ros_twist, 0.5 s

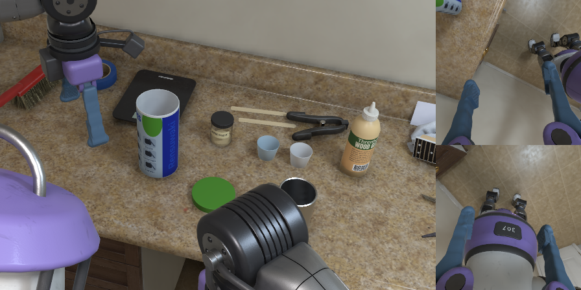R 306 38 380, 0 0 -100, 0 -100 0, 100. L 306 464 396, 0 0 -100, 0 -100 0, 100. Camera 116 -182 957, 41 61 -68, 86 -51 6

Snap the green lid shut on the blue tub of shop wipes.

right_twist: {linear: {x: 0.000, y: 0.000, z: -0.039}, angular: {x: 0.00, y: 0.00, z: 0.00}}
right_gripper: {position: 0.100}
left_twist: {linear: {x: 0.000, y: -0.001, z: -0.040}, angular: {x: 0.00, y: 0.00, z: 0.00}}
left_gripper: {position: 0.100}
